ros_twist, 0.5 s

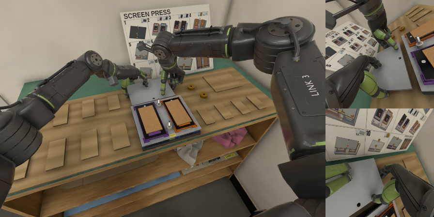R 596 -220 34, -15 18 -97, 62 -75 -24, 62, tips 15 9 124, 23 89 125, 6 84 125, -10 41 65, -21 39 59. L 639 -96 32, 8 -20 -98, -33 92 -22, 77, tips 13 2 124, 24 -89 125, 6 -90 125, -10 -40 66, -22 -39 59. Base. Head -19 46. Camera 99 -28 466, 66 -22 -72, -32 -95 0

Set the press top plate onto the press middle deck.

right_twist: {linear: {x: -0.001, y: 0.001, z: 0.009}, angular: {x: 0.00, y: 0.00, z: 0.00}}
right_gripper: {position: 0.046}
right_thumb: {thumb_x: 0.000, thumb_y: 0.000, thumb_z: 0.000}
right_index: {index_x: 0.000, index_y: -0.012, index_z: -0.002}
right_middle: {middle_x: 0.000, middle_y: 0.000, middle_z: 0.000}
right_ring: {ring_x: 0.000, ring_y: 0.000, ring_z: 0.000}
right_little: {little_x: 0.000, little_y: 0.000, little_z: 0.000}
left_twist: {linear: {x: 0.000, y: -0.001, z: 0.008}, angular: {x: 0.00, y: 0.00, z: 0.00}}
left_gripper: {position: 0.060}
left_thumb: {thumb_x: 0.002, thumb_y: -0.013, thumb_z: -0.002}
left_index: {index_x: 0.000, index_y: 0.000, index_z: 0.000}
left_middle: {middle_x: 0.000, middle_y: 0.000, middle_z: 0.000}
left_ring: {ring_x: 0.000, ring_y: 0.000, ring_z: 0.000}
left_little: {little_x: 0.000, little_y: 0.000, little_z: 0.000}
cmd_vel: {linear: {x: 0.000, y: 0.000}, angular: {z: 0.000}}
head: {pan: 0.00, tilt: 0.00}
